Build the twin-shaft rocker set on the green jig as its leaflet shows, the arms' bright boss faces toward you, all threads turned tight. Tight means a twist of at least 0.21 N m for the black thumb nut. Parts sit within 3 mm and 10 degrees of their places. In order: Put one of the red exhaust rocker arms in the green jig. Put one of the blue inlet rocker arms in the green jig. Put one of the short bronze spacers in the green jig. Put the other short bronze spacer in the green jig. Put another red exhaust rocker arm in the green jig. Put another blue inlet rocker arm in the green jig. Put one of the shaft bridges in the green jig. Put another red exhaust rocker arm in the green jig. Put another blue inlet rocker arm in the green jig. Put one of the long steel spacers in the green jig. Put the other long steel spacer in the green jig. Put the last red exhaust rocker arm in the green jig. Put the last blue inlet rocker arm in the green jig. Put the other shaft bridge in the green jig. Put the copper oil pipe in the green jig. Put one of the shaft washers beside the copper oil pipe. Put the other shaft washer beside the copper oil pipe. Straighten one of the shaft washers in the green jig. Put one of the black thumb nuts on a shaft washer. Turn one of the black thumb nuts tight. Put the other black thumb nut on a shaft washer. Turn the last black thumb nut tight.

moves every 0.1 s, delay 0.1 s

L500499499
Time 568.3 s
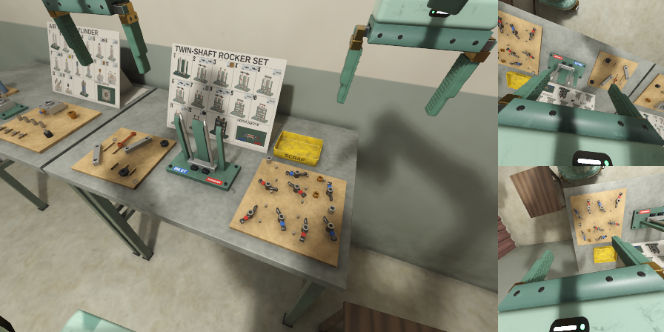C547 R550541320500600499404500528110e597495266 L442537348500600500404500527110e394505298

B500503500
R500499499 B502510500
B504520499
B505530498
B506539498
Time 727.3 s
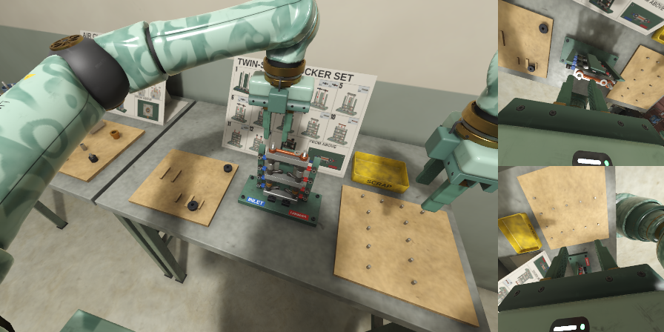C547 R577576306500600500464500407050e624542256 L516573343500600500598500481028e447530324

L512499495500449501500
L513499495501448500497
L512499495501448500500
L511500495501450500497
L510502496500459500500
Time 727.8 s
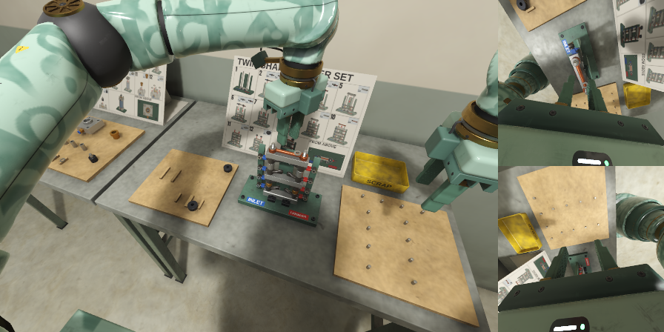C547 R577576306500600500464500407050e624542256 L521572341499600500580500560025e452520322

L510505496500470499500
L508509497500484499500
L506511497500495500500
L503507498500499500500
L501502499
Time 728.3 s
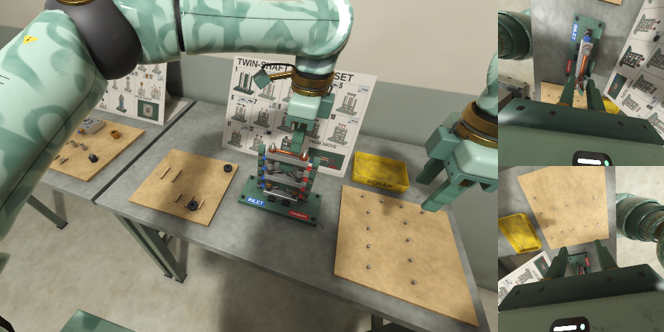C547 R577576306500600500464500407050e624542256 L527576339500600500535500594022e457518320

hold
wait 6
L499500499
hold
hold
hold
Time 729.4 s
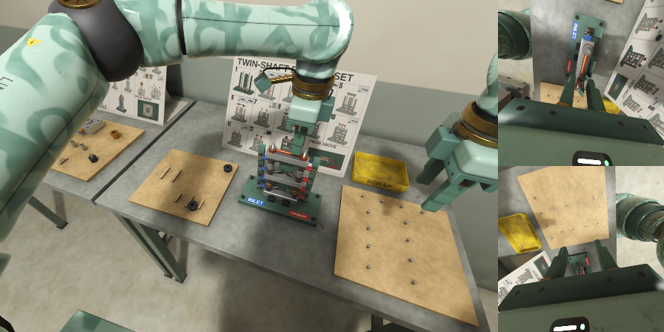C547 R577576306500600500464500407050e624542256 L527577339500600500535500594022e457519320

L500503500
L499506500
L499508499
L500507499
L500504499
hold
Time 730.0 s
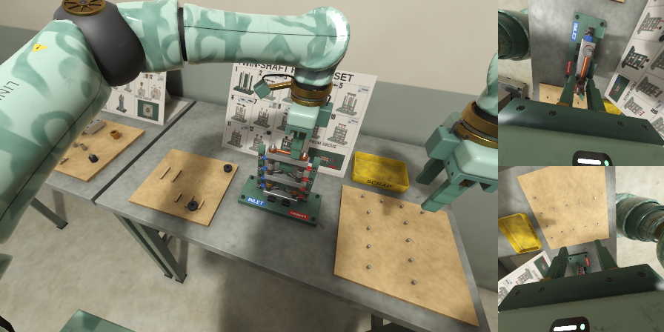C547 R577576306500600500464500407050e624542256 L527580339500600500535500594022e457520321

hold
L500499500500500500497
L500500500500500500496
hold
L500499499500500500497
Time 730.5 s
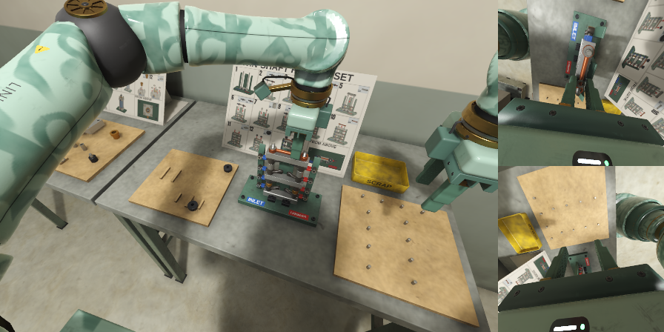C547 R577576306500600500464500407050e624542256 L527581339500600500535500594018e457521321

hold
L500499499500500500497
hold
L499500500
L499500500500500500496
L500500500500500500509
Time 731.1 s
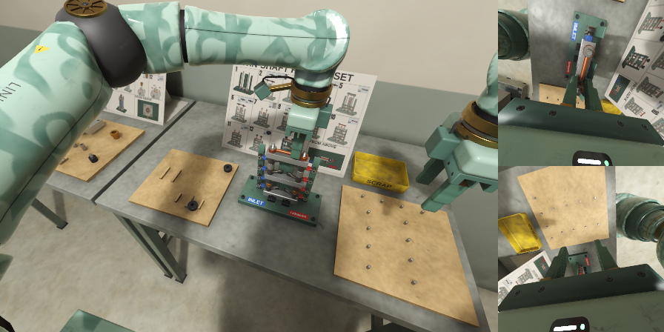C547 R577576306500600500464500407050e624542256 L527581339500600500535500594015e457521321

L500499499
hold
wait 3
L499492500
L500485500501500500500
L504484498503500502500
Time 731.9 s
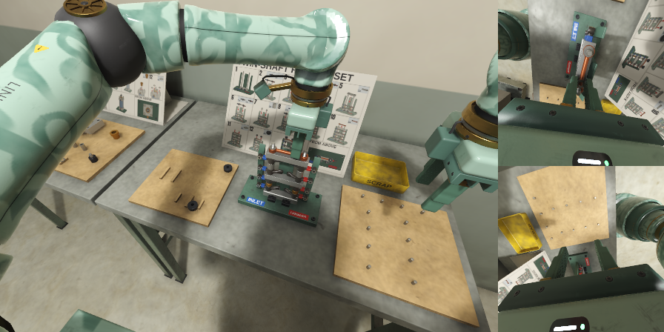C547 R577576306500600500464500407050e624542255 L527579339500600500535500594015e457520321

L508489495504500504500
L508498495503500504500
L506505496502500502500
L502505498
L500502499501500500500
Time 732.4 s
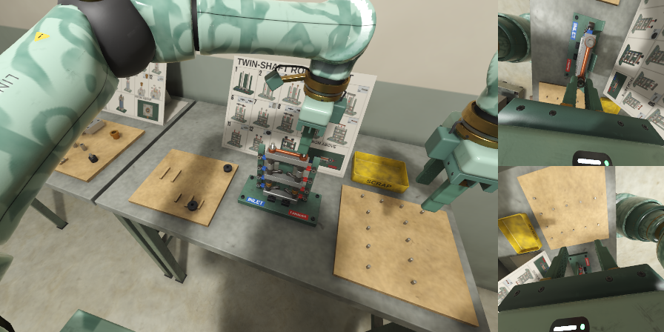C547 R577576306500600500464500407050e624542256 L530576337495600504535498594015e462517319

hold
hold
hold
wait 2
L501500500
L502501500
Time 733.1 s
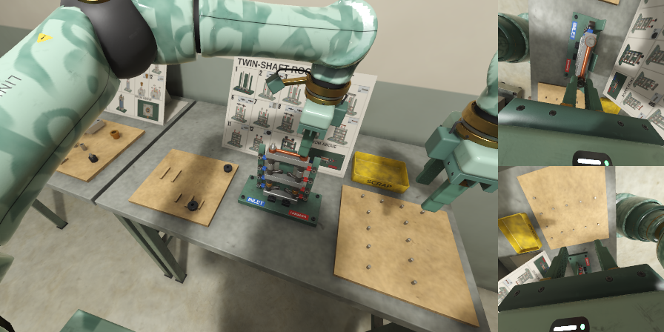C547 R577576306500600500464500407050e624542256 L530577337495600505535497594015e462517319

L501502500
L500502500
hold
hold
hold
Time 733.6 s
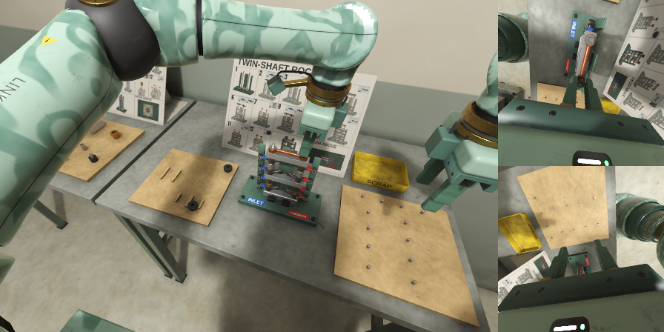C547 R577576306500600500464500407050e624542256 L531578337495600505535497594015e463518319

L500500499500500500513
hold
hold
hold
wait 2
L499492500
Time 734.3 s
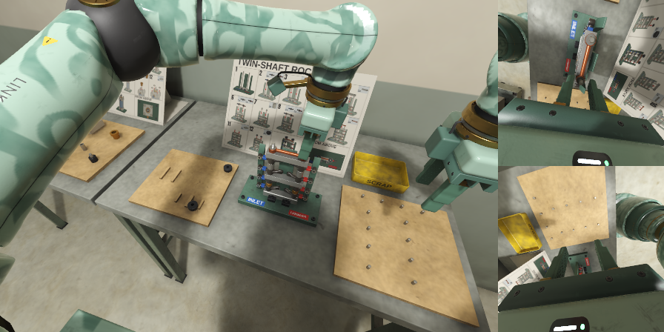C547 R577576306500600500464500407050e624542256 L531578337495600505535497594028e463518319

L498485501500499500500
L494478503500495500500
L486476508500489499500
L472483516500479498500
L459493523501469498500
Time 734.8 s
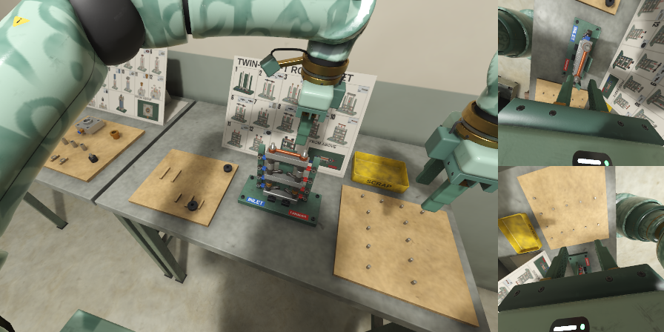C547 R577576306500600501464500407050e624542256 L528569339495600505527496596028e460513318

L453503527501461498500
L452511528500457498516
L456523526500455497500e468502502
L461534523500454498500e474507502
L467542520500455498500e481514504
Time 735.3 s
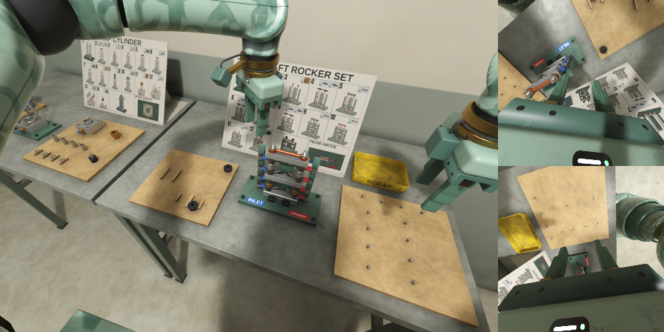C547 R577576306500600501464500407050e624542256 L502576355498600503448496585044e441511319

L471547518500457498500
L475551516500458499500e488527506
L478552514500460499500
L481549513500463499500
L485542511500468499500e496529504
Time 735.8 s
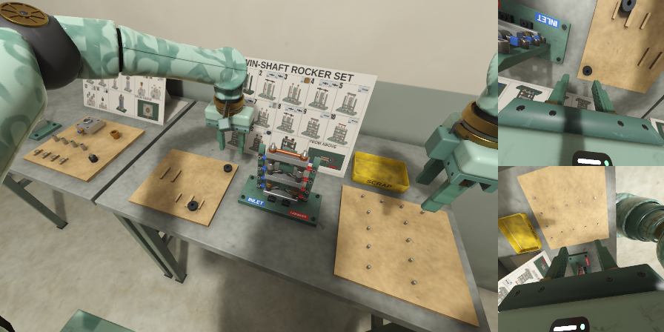C547 R577576306500600500464500407050e624542255 L488602364499600500402499522044e434522322

L490530507501478499500
L494518504501487500500
L497507502500494500500
L500502500
hold
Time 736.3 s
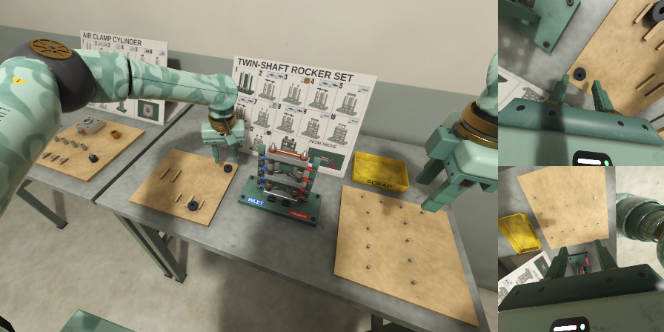C547 R577576306500600501464500407050e624542256 L484615367500600499400500491044e433532324

hold
hold
L501503499501500500492
L501509499
L501516499
L501519499
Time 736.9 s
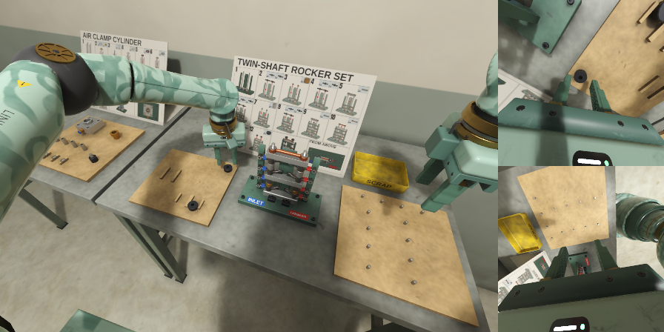C547 R577576306500600500464500407050e624542256 L484617367500600500400500491036e434533324

L500517499
L500512500
L500506500
hold
hold
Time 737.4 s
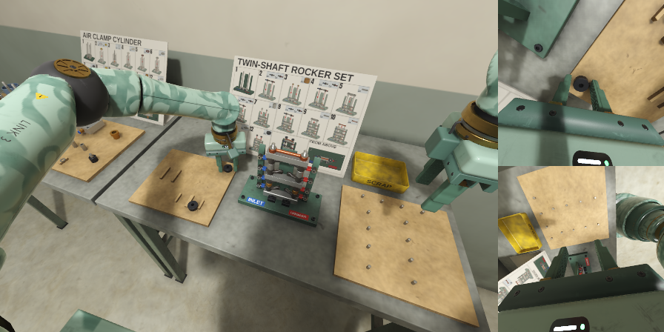C547 R577576306500600500464500407050e624542256 L484624367500600500400500491036e435538324

hold
L500499499500500500479
hold
hold
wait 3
L500491500
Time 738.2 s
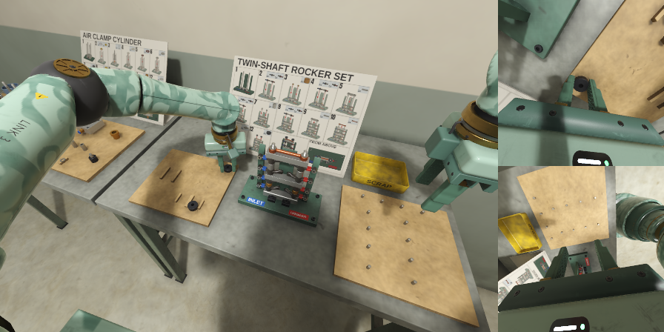C547 R577576306500600500464500407050e624542256 L484624367500600500400500491025e435538324

L500481500
L503465500500498500500
L507451498500496500500
L515442498500492500500
L523440497499488500500
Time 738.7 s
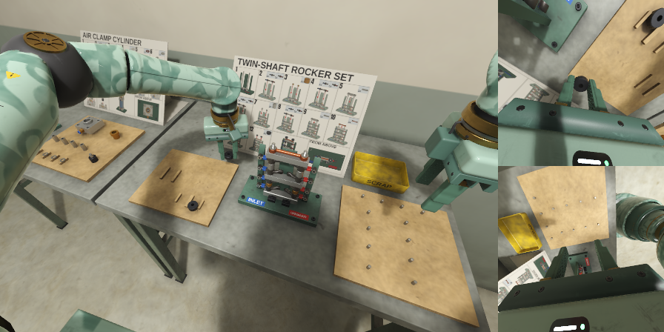C547 R577576306500600500464500407050e624542255 L486610367500600501401500488025e433530323

L528440496499486500500
L530442494500485500500
L534448487500486500500e522478494
L540456479500488500500e524484494
L545470469500490500500
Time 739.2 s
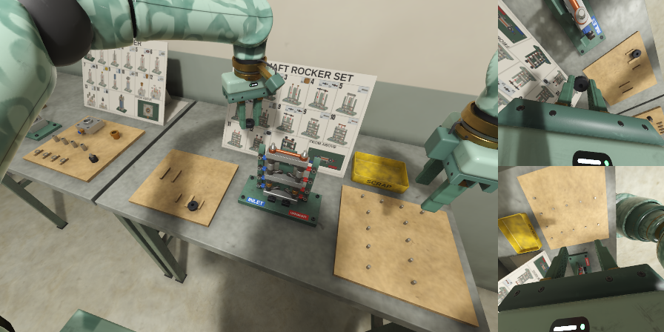C547 R577576306500600500464500407050e624542256 L503577362500600500408500462025e443514321

L547484462500492500500
L545497460500495500500e527497495
L539503462500497500500
L528505472
L517503483
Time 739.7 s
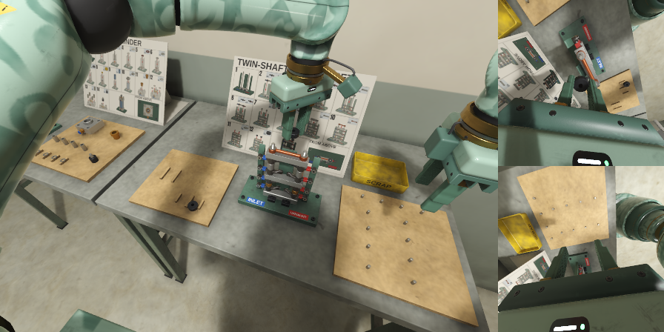C547 R577576306500600500464500407050e624542256 L526572343499600501413500451025e458509317

L508502491
L502500497
hold
hold
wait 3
L502502495
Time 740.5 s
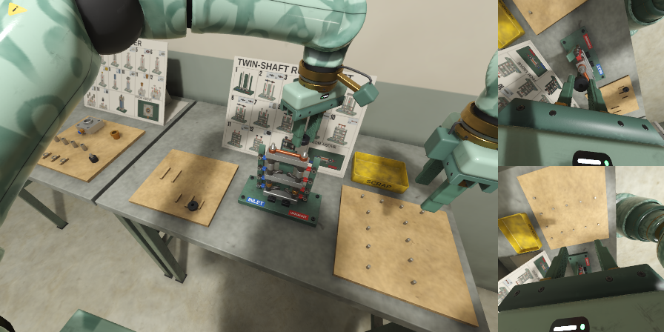C547 R577576306500600500464500407050e624542256 L530573340500600500413500451025e462509316

L505505492
L505507492
L503508494
L501508497499500499500
L500507499499504499500
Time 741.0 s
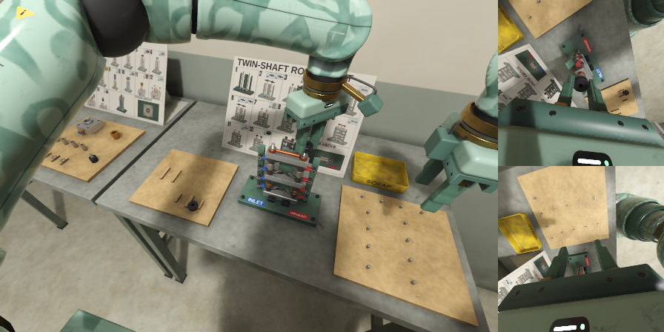C547 R577576306500600500464500407050e624542256 L532576337500600501413500451025e463510316

L499504500500525500500
L500501499500547500500
L500500500500557500500
L500500500500559499500
L500500500500560499500
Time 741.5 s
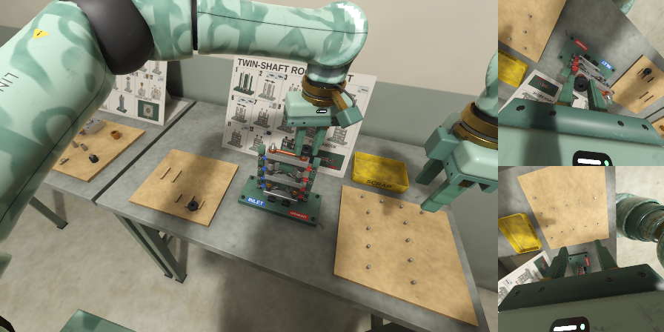C547 R577576306500600500464500407050e624542256 L531578337500600500400500508025e462517319

L500500500500560500500
L501500500500560500500
L501500500500559499500
L501500500500559499500
L501500500500560500500
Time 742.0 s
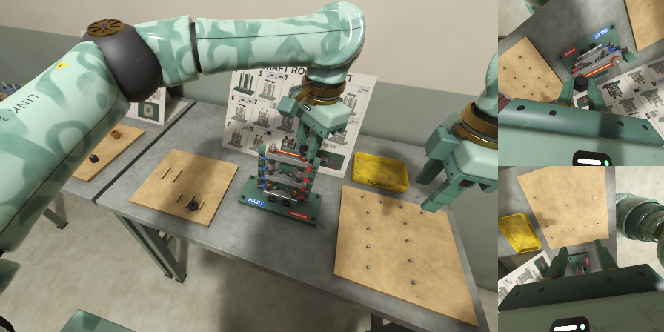C547 R577576306500600501464500407050e624542256 L531578337500600500464500593025e461527321

L501500500500560500500
L501499499500559499500
L501499499500559499500
L501499499500559500500
L502499499500560500500
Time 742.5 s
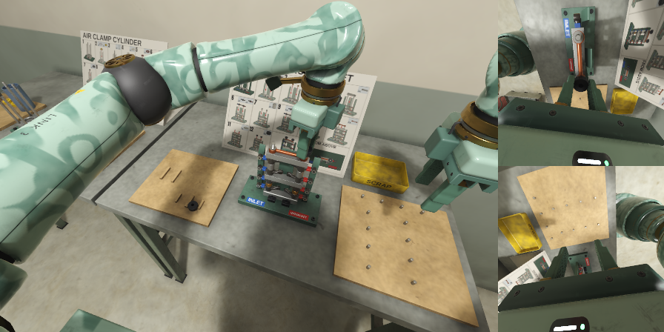C547 R577576306500600500464500407050e624542255 L531578337500600500568500573025e461537322

L502499499500560500500e508521497
L501499499500559500500
L501499499500559500500e505512498
L501499499500559500500e503503499
L501499499500559500500e501499500
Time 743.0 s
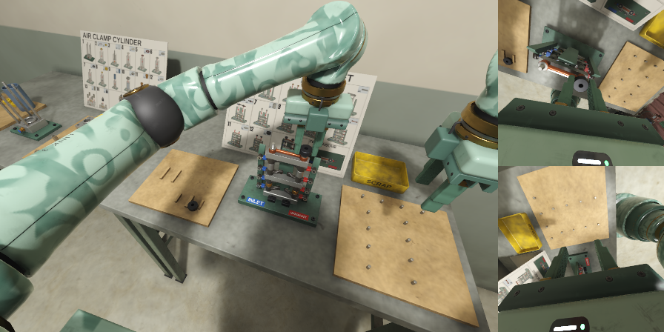C547 R577576306500600500464500407050e624542256 L531578337500600500596500470025e464546321

L501499499500559500500e501499500
L501499499500560500500e501499500
L501499499500560500500e501500500
L501499499500559500500
L501499499500559500500
